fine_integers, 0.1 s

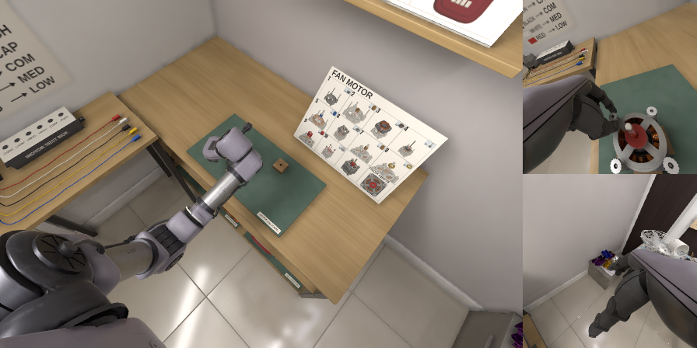R 404 -363 247, 31 13 -94, 38 -92 0, 96, tips 15 -12 123, 26 105 124, 5 106 125, -16 106 122, -40 102 103. L 447 444 103, 21 -2 -98, 27 -96 8, 3, tips 14 -34 124, 22 -60 126, 5 -44 73, -11 -40 65, -27 -38 59. Base. Head 43 63. Camera 207 43 834, 33 31 -89, 68 -73 0
40396,-36280,24711,-29689,-5934,-5190,9600,1502,-1198,12309,2592,10542,12444,500,10619,12530,-1610,10618,12174,-3972,10202,10319,44744,44425,10305,30474,4325,3272,305,1445,-3355,12411,2155,-5966,12556,500,-4355,7331,-1131,-3997,6520,-2704,-3751,5851,0,0,0,7542,11012

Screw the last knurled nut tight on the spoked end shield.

40259,-36207,24650,-29686,-5929,-5171,9600,1500,-1193,12310,2592,10539,12445,500,10616,12531,-1610,10615,12175,-3972,10200,10320,44637,44630,10305,30230,-2603,2984,0,1645,-4255,12211,2055,-4966,12256,500,-4355,7131,-1131,-3997,6320,-2704,-3751,5751,-2,3,2,7540,11012
